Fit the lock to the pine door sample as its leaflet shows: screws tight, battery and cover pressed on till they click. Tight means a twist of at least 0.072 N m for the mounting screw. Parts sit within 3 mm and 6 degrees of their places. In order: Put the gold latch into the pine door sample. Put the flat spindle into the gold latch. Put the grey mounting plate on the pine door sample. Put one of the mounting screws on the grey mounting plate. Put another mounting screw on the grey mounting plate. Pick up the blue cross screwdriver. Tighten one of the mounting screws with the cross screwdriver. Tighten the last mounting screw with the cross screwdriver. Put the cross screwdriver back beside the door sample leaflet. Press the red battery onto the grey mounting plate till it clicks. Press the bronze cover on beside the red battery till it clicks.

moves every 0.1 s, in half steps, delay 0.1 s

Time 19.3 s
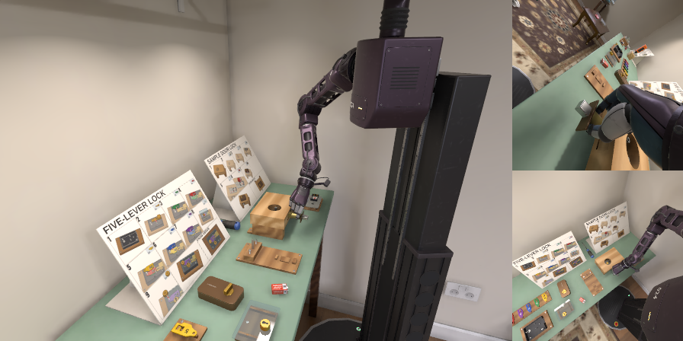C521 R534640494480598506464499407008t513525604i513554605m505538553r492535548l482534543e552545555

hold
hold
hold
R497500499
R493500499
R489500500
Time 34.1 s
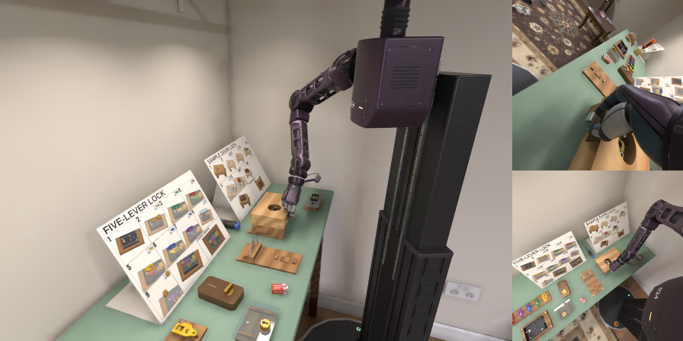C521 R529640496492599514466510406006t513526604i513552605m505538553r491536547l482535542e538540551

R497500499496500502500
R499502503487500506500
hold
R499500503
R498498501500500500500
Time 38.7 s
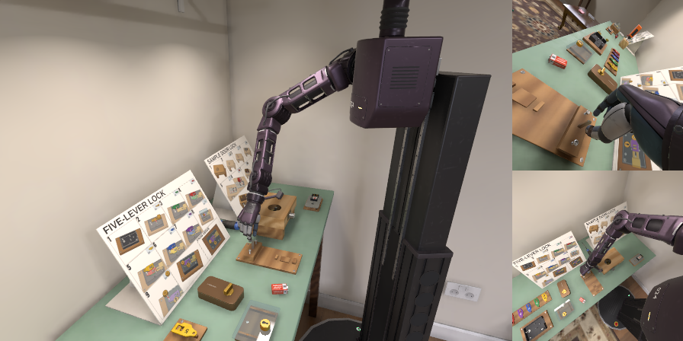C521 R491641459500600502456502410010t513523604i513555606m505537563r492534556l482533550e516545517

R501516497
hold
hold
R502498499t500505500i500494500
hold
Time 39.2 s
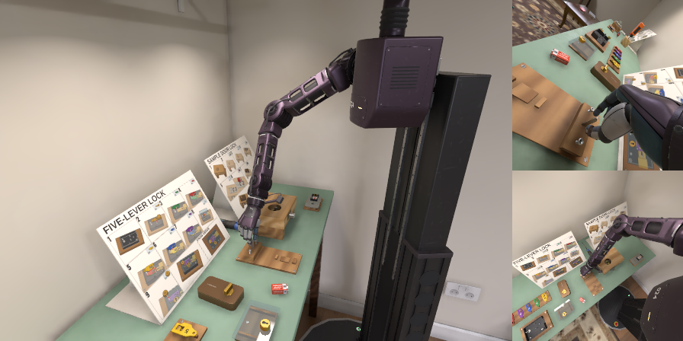C521 R491644459500600502456502410009t513524604i513554606m505537563r492534556l482533550e517547516

Ri501493500
Rt500504500i501493500
Rt500504500i501494499
Rt500504500i501494499
Rt500504500
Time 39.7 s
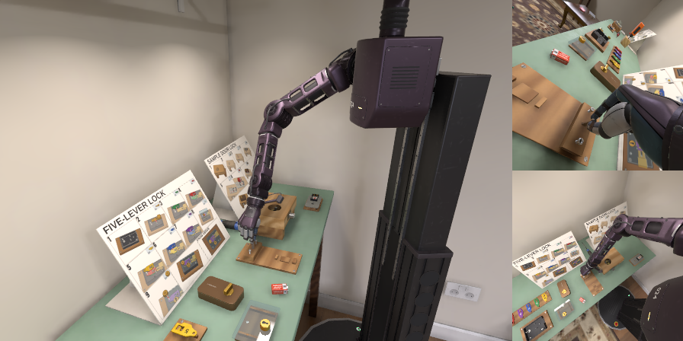C521 R491643459500600502455502410000t513530605i514544606m505537563r492534556l482533550e517546516

Rt500501499
Rt501506498i501493497m500500498r500500498l500500499
Rt501510496i502489495m500500497l501500498
Rr500500497
R501498497t501511497i501491497m500500497l501501498
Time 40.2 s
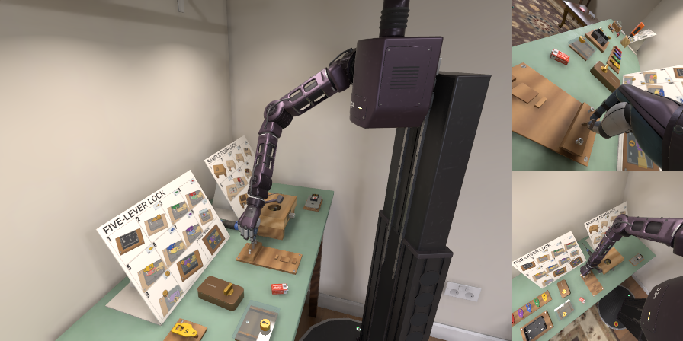C521 R491643459500600502455502410000t513532604i515542605m505537560r492534554l482533548e517546516

R501488497t501510497r500500498l501500498
R501476497t501509497i501490496m500500497r500500498l500500498
R502466499r500500498l500500498
R503458501
R505442507m500500498r500500498l500500498
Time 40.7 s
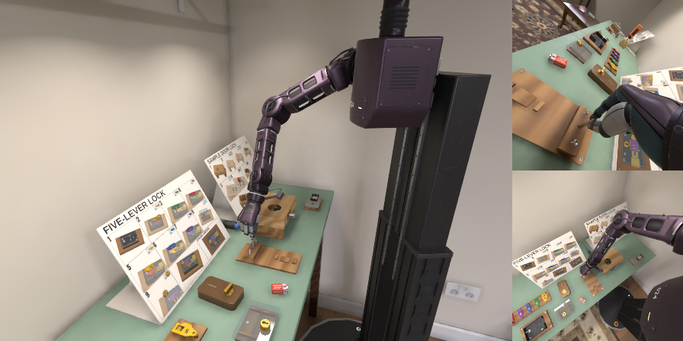C521 R491637459500600502455502410000t513532604i515542605m505537557r492534551l482533545e515541519

R509426516
R517414530
R523410542t502510497m500500498r500501498l500501499
R534424564499500498500
R544448581e537446582
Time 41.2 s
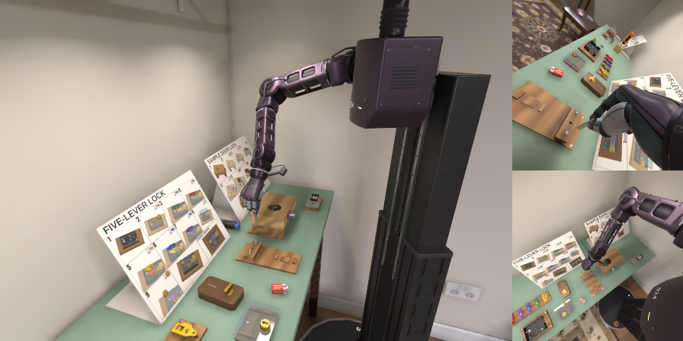C521 R496616469499600502455502411000t513532604i515543605m505537554r492534548l482534543e515524534

R551474593497500499500e556468585
R553494597
R554508599
R549518592t503509497m500501499r500501499l500501499
R539532575
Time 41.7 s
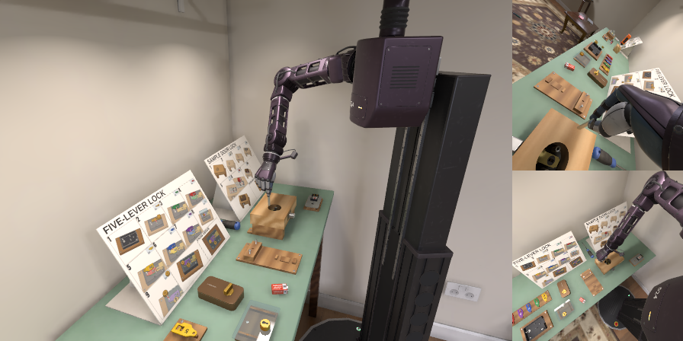C521 R508615494500600501455500411000t513532604i515543605m505537553r492535547l482534543e532519554

R527544554500498500500
R516544528
R507538510500500500500
R503522501
hold
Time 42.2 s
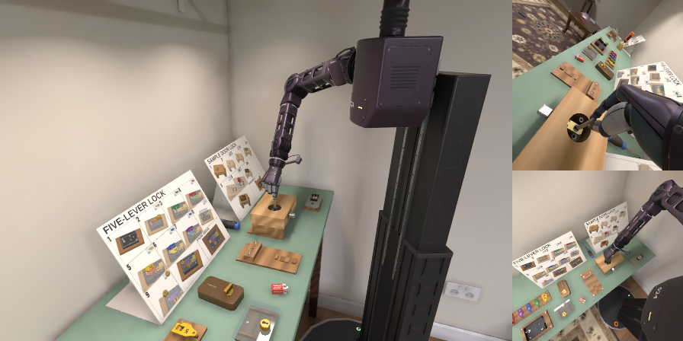C521 R512624502500600500456500410000t513532604i515543605m505538552r492535547l482535542e539527557

hold
hold
R499500498
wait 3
R501500497496506502500
R503504497490518507500
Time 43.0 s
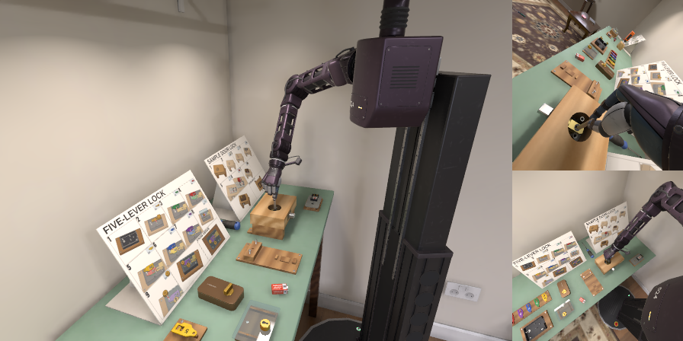C521 R512624502499600499454499411000t513532604i515543605m505538552r492535547l482535542e540527558

R503506501490520507500
R502508506495512504500
R500510500
R498512496
R497512497
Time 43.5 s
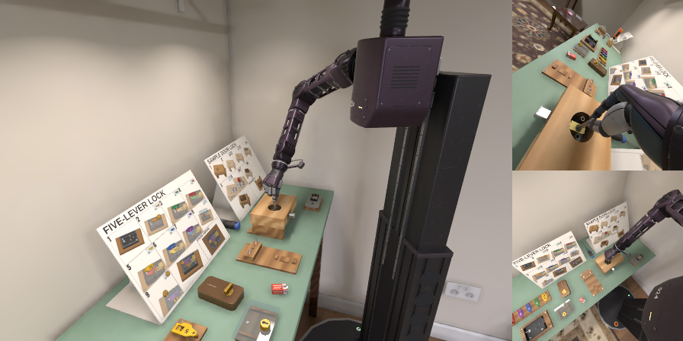C521 R512627502496600495446494416000t514532604i515543605m505538552r492535547l482535542e548533559

R499512498
R501510497
R501510497t503510496r499501500
R499510498
R501512497
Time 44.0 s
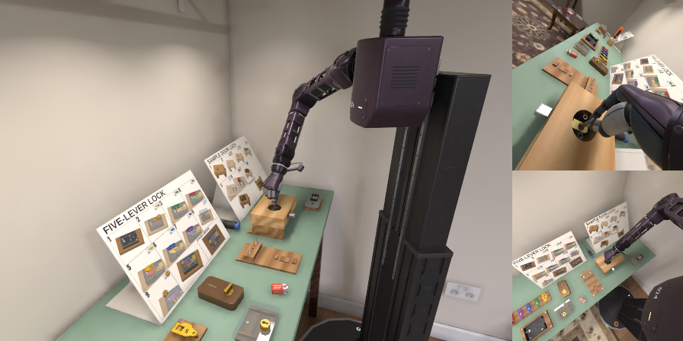C521 R512630502496600495447493416000t514532604i515543605m505538552r491536547l482535542e548536558

R501512497
R499510498
R502510499
hold
hold
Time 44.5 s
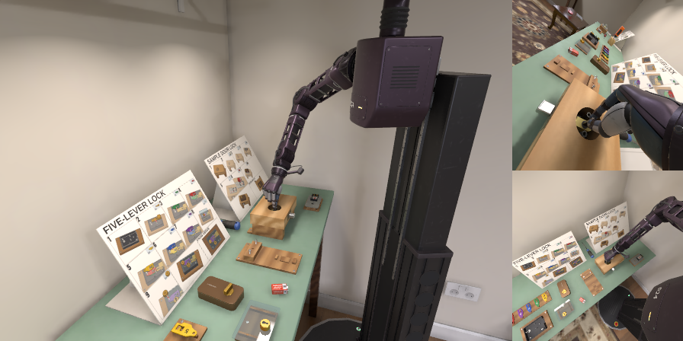C521 R512633502496600495447493416000t514532604i515543605m505538552r491536547l482535542e549538558

R499500498500494500500
R497500499500490500500
hold
Rt502507498i500492497
Rt501502499i500497499
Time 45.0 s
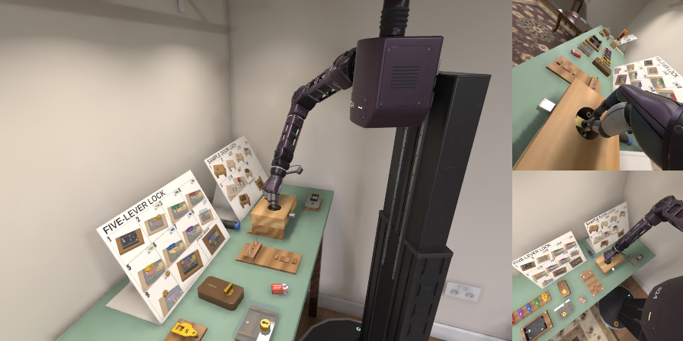C521 R512633502496600495450493413000t514532604i515543605m505538552r491536547l482535542e548538557

Rt500499500i500501500
Rt500497500i501503500
Rt500495500i500505500
Rt500490500i499512499m500499504r500499504l501498502
Rt499494500i498510500m500500505r500499503l500498504
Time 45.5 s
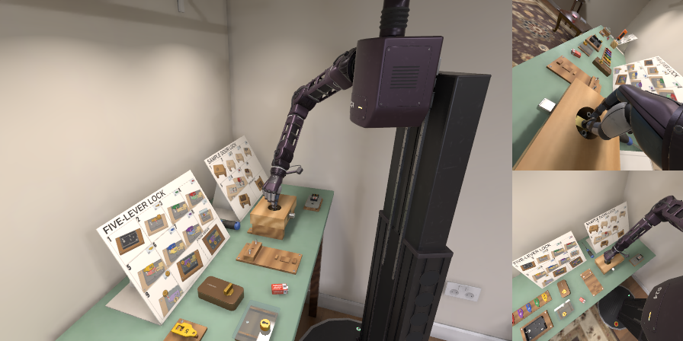C521 R512633502496600495450493413005t514526604i515549605m505537553r491536548l482534543e548538557

Rt499498500i498506500m500500506r500498506l500499503
Rm500500505r500500503l500500505
Rm500500502r500500503
Rm500500502
Rm500500502r500500502
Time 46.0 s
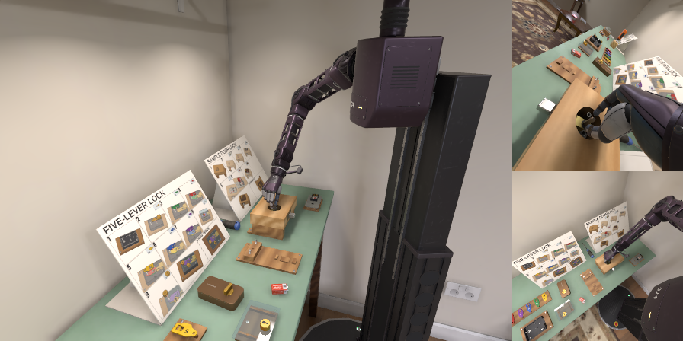C521 R512633502496600495450493413010t513524604i513555605m505537560r491535554l482533549e548538557

hold
Rl501500501
Rt500503500i500496500m500500501r500499501
Rt499504500
Ri500495500
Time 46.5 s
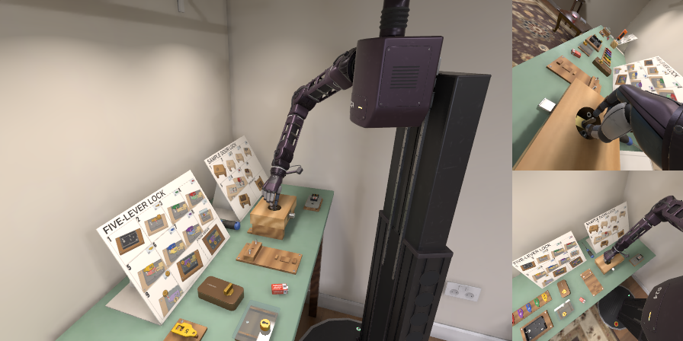C521 R512633502496600495450493414006t513526604i513553605m505537562r491534556l482533550e548538557

Rt499503500i500495500
Rt500503500i500495500
Rt500503500i500495500
Rt501503500i501495500
Rt500503500i501495499
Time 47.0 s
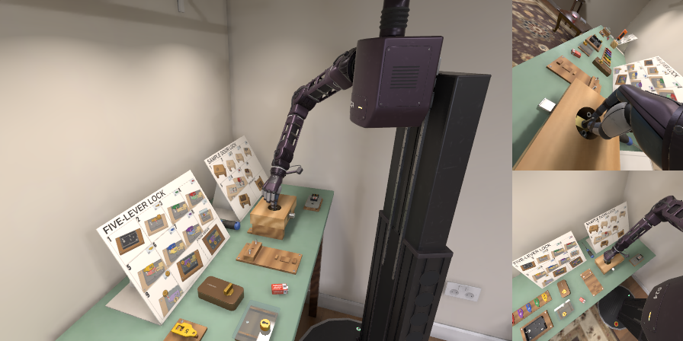C521 R512633502496600495450493414000t513531604i514546606m505537562r491534556l482533550e548538557

Rt500504500
Rt500501500
Rt501505498i501494498m500500499r500500499l500500499
Rt501508497i501490497m500500497r500500497l500500498
Ri501491497
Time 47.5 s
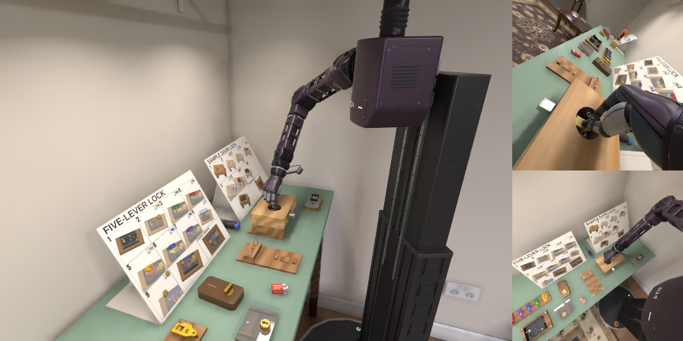C521 R512633502496600495450493414000t513532604i514543605m505537561r491534554l482533549e548538557

Rt501508497m500500497r500500497l501500498
R499500498500496500500t501509497i502491496m500500497l501500498
R499500498500492500500r500500498
Ri501492497m500500497r500500498l500500498
Rt501507498i501493498m500500498
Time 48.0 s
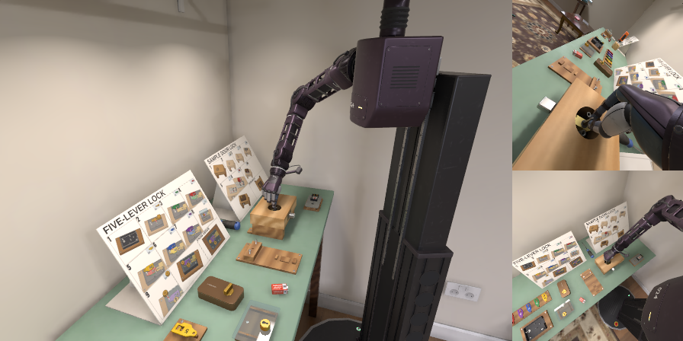C521 R512633502496600494453493412000t513532604i514543605m505537556r492534551l482533546e547537557

Rt500503499i500497499m500500501r500501500l501500500
Rt500499500i501500500r500500501l500500501
Rt500497500i500503500
Rt501496500i500506500
Rt501492500i498517501m500500502r500500502l500500501
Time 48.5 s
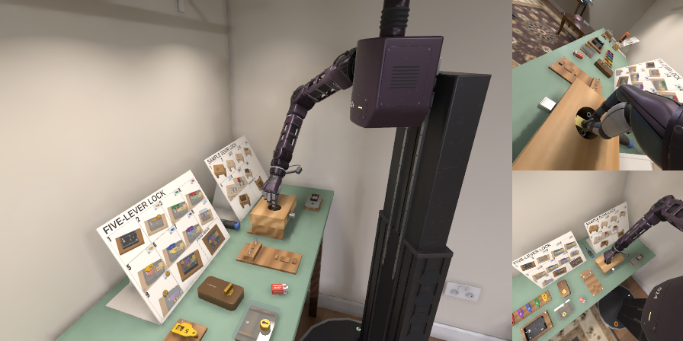C521 R512633502496600494453493412000t512528604i515544606m505537557r492533551l482533546e546537557

Rt500493500i498512499m500500503r500500503
Rt500497500i499507499m500500504l500500501
Rm500500502l500500501
Rt500501500m500500501r500500501l500500501
Rm500500501l500500501
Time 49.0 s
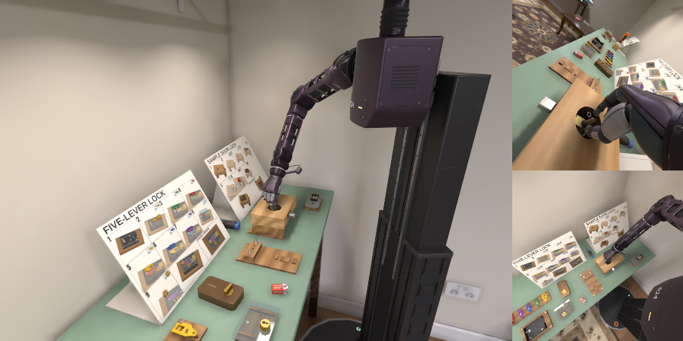C521 R512633502496600494453493412011t513523604i513556605m506537561r492533554l482533548e546537557

Rr500500501l500500501
hold
Rl501500501
hold
R500496500
R503480501
R506464504500504500500t500494500i500506500
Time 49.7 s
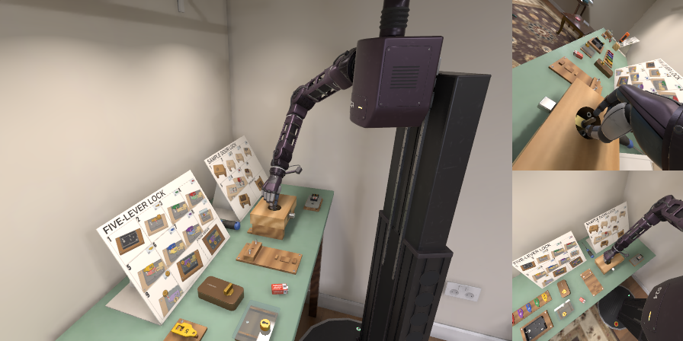C521 R512632502496600494453493412011t513523604i513556605m506537562r492533555l482533550e546536557

R517460514500514500500t500487500i500513500
R531464526502524499500i499512500
R541472535502530499500
R543478538501534497500
R543486540501536497500
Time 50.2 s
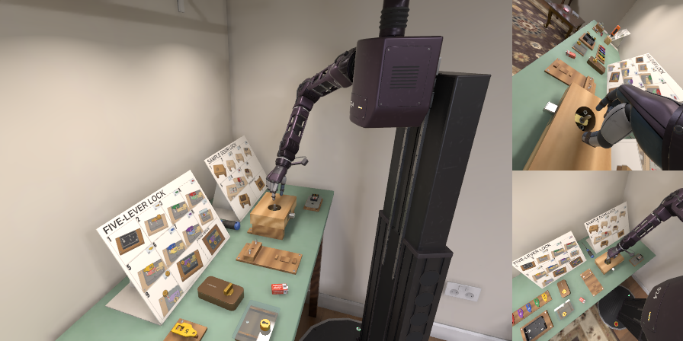C521 R518624509496600496438494421029t513511604i512569605m506537562r492533555l482533550e560530565

R543490540502536499500
R542494541500536500500
R542496541500536500500e544480511
R544498542502536499500
R543500538501536497500
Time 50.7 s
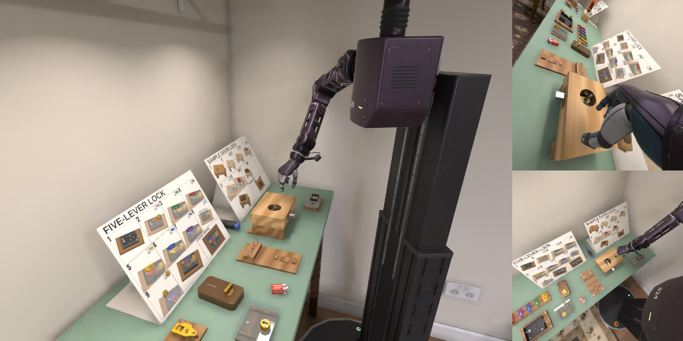C521 R530621520496600498416495446030t513510604i512569605m506537562r492533555l482533550e573525569

R543500538499536498500
R542500541499536498500
R543500540501536497500
R543500540501536497500
R543500540502536499500
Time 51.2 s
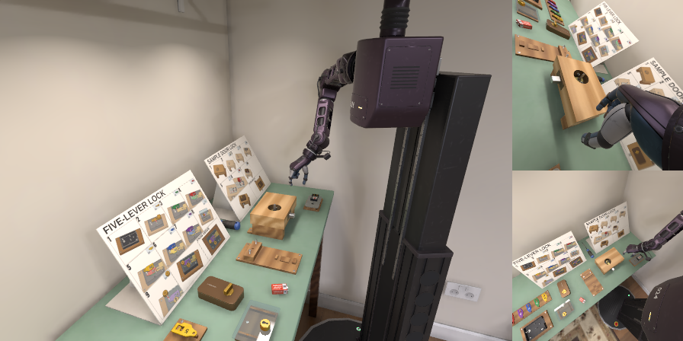C521 R541621531497600499403497475030t513510604i512569605m506537562r492533555l482533550e577520570

R542502541502536499500
R544510542501536497500
R544522542501536497500
R542542541501536497500
R541558539501534497500
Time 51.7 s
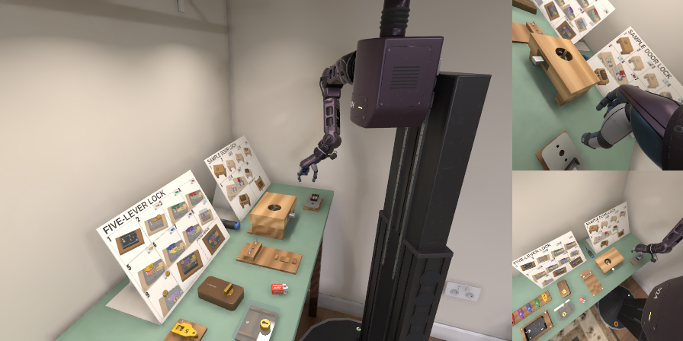C521 R552625543498600500400498508030t513510604i512569605m506537562r492533555l482533550e580522570

R537564534501532497500
R532562530501528497500
R525550522502522499500
R518536516502516499500
R510520509
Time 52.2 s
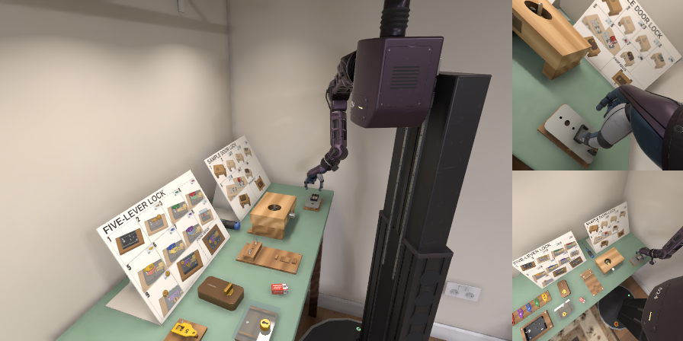C521 R561640551499600500405500532030t513510604i512569605m506537562r492533555l482533550e586534566

hold
hold
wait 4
R497500497
hold
hold
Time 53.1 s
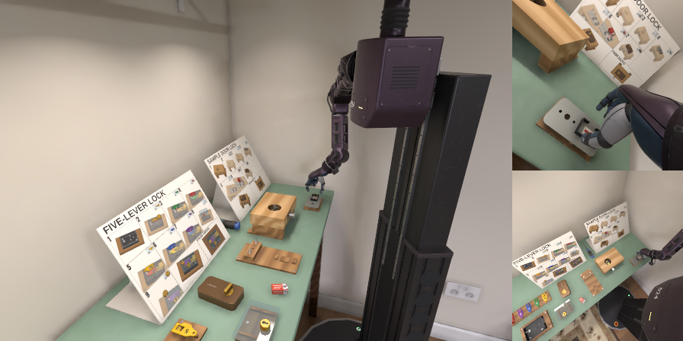C521 R562641552500600500406500534030t513510604i512569605m506537562r492533555l482533550e586535565

hold
R497512499
R497528499
R499536498500502500500
R499538498
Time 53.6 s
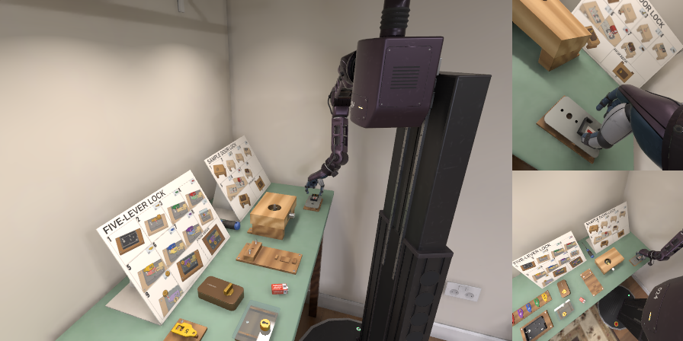C521 R562646552500600500406500535030t513510604i512569605m506537562r492533555l482533550e588539563

R499530498e498528486
R499522498
R499512498
hold
hold
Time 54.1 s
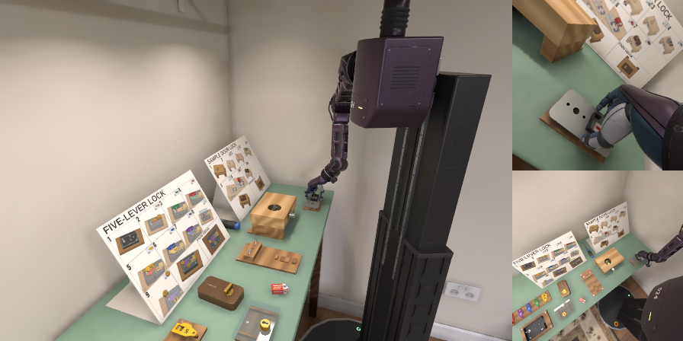C521 R562652552500600500406500535030t513510604i512569605m506537562r492533555l482533550e588543561

Rt500506500i500495500
hold
Ri501495500
Rt500504500i501495500
Rt500504500i500496500
Ri500496500
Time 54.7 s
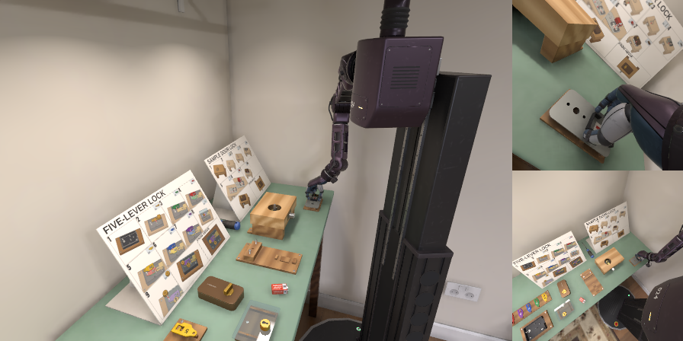C521 R562651552500600500406500535020t513517604i513562605m506537562r492533555l482533550e588543561

Rt500499500i500496500
Rt500501500i500500501
Rt500509499i500493499m500500499r500501499
Rt501516496i502486496m500500497r500500498l500500498
Rt501520494i502482494r500500497
Rm500500497
Rt501520494i502481494m500500497r500500498l500500498
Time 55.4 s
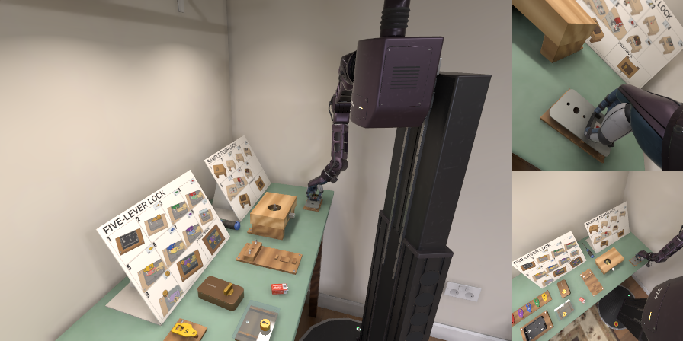C521 R562652552500600500406500535016t513520604i512559605m506537559r492533553l482533548e588543561

Rr500500498
Rt502519495m500500497r500500498l501500498
R497496499
R497478499m500500498r500500498l500501498
R497458497m500500498r500500498l500500498
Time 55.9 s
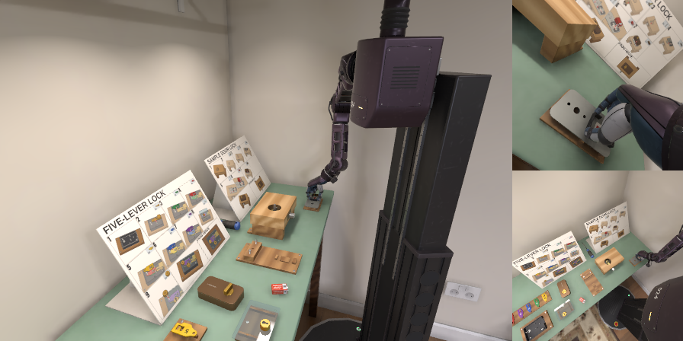C521 R562650552500600500406500535016t513520604i512559605m506537555r492533550l482534545e587542561

R492438492
R485424485m500501498r500501499l500501499
R477414477
R468410472
R463408466t501520494r499501499l500501499
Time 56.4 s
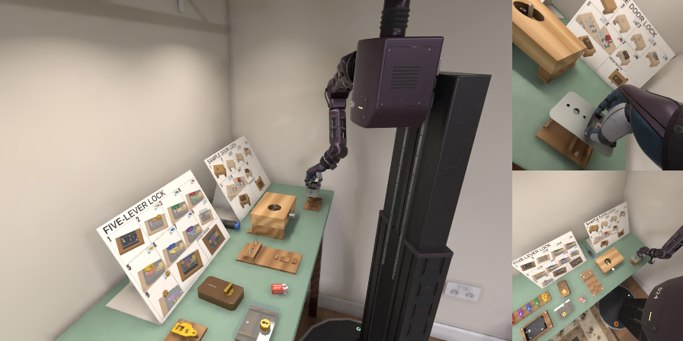C521 R557630548500600500406500535016t513520604i512559605m506538552r492534548l482535543e582526569

R459414461
R446434449
R433462440
R425484432r500501499
R422494429
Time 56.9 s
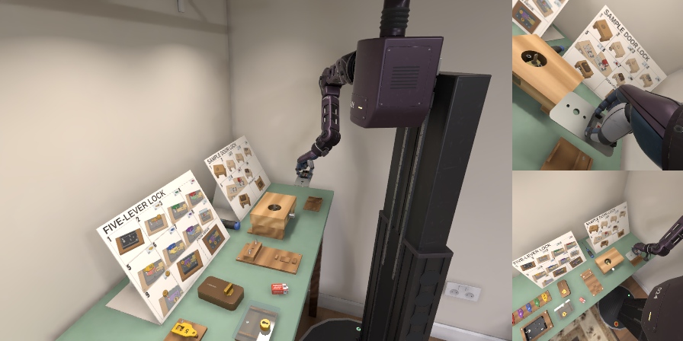C521 R543616535500600500406500535016t512520604i512559605m506538552r491535547l482536543e577522570

R421500427
R421500427
R423506428e477578466
R428512433
R438518442
